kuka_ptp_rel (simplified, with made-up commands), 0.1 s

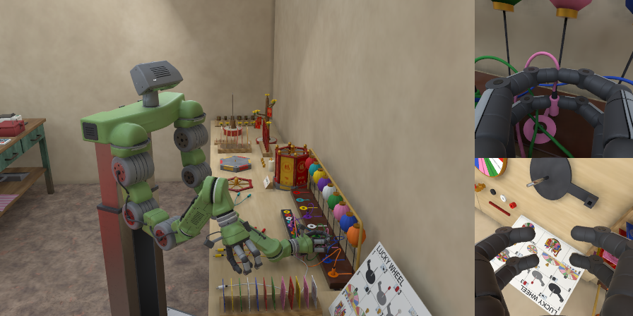R joints 17 9 63 71 122 145 -36, 599 -357 294, 50 -15 -85, -65 59 -48, 37, tips 19 -27 130, 18 26 131, -18 27 130, -18 -26 130. L joints -11 8 24 42 59 67 6, 686 284 76, 73 69 3, 68 -72 9, 0, tips 19 10 132, 18 -2 132, -18 -9 131, -18 11 131. Torso joints 649. Base. Camera 1005 -1302 1019, -40 85 -34, 91 42 0

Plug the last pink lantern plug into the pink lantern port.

R: GRIP(37.7)
L: PTP_REL {A1 -0.07, A2 -1.60, A3 0.90, A4 1.30, A5 0.44, A6 -0.06, A7 -0.71}
